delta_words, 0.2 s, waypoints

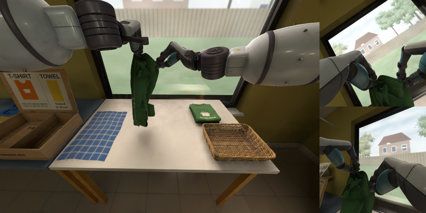R -3 126 541, -74 56 39, -7 -63 78, 0, tips 21 48 154, 30 64 155, 7 62 155. L -95 69 546, 7 71 70, -6 71 -70, 0, tips 16 -46 153, 29 -61 154, 5 -65 155. Base. Head 0 35. Camera 581, 0 57 82, 100 0 0

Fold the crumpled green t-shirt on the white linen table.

R right 9 up 17 near 4 tipaway 2 ccw 1 tipright 7t503530488i499479491m500491496 L up 1 tipaway 0t508472489i500516493m502512494 B500500500
